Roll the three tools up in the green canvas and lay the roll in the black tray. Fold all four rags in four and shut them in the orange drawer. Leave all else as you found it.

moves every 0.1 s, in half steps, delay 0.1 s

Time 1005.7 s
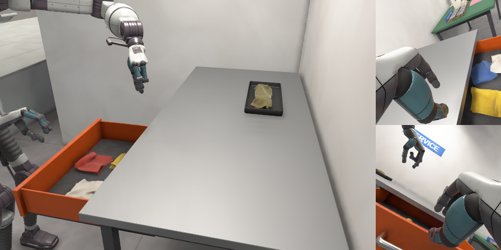C526 R362639513578562486560421488036t522531653i530586654m506589654e240605429 L453604547507598484462518591023t521472653i523412655m509446593e390539679

R502502500
hold
R498516502
R499536504500502498500
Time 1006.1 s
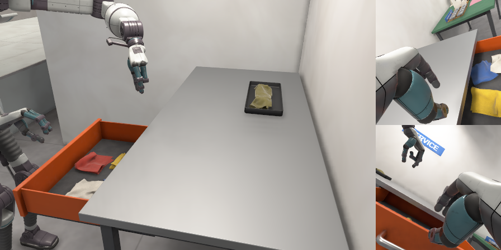C526 R363640513577562486561421488040t521528653i530588654m506589654e240606430 L453604546507598484462517591023t521472653i523412655m509446593e390539679

R499548506
R501548506499502496500
R501546504499502496500
R501544504500504498500e505516517
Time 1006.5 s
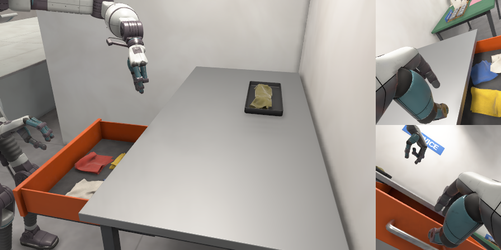C526 R363649515579560484559420488040t521528653i530588654m506589654e239609434 L453604546507598484462517591023t521472653i523412655m509446593e390539679

R500540502500504498500
R501536504
R499534504500502498500
R501528504
